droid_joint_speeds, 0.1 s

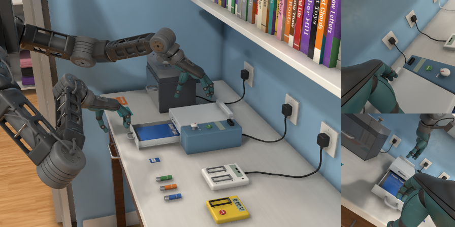R joints 38 41 -71 139 1 -97 76, 402 -79 72, 23 0 -97, 97 1 23, 54, tips 15 13 124, 21 81 125, 4 82 125, -12 83 122. L joints 66 -1 -52 61 34 -73 23, 687 -68 145, 1 -1 -100, -92 40 -1, 96, tips 15 12 123, 21 -106 124, 4 -106 125, -13 -107 122. Torso joints 333. Base. Camera 233 -1493 796, 23 87 -43, 97 -26 -2

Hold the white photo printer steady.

[-0.14, 0.02, -0.16, -0.04, -0.30, 0.11, 0.10, 0.53, 0.000, 0.012, 0.000, 0.000, -0.016, 0.000, 0.000, -0.016, 0.000, 0.000, -0.016, 0.000, -0.05, -0.06, 0.00, -0.16, 0.07, 0.23, -0.18, 0.00, 0.000, 0.000, 0.000, 0.000, 0.000, 0.000, 0.000, 0.000, 0.000, 0.000, 0.000, 0.000, -0.014, 0.000, 0.000, 0.00]
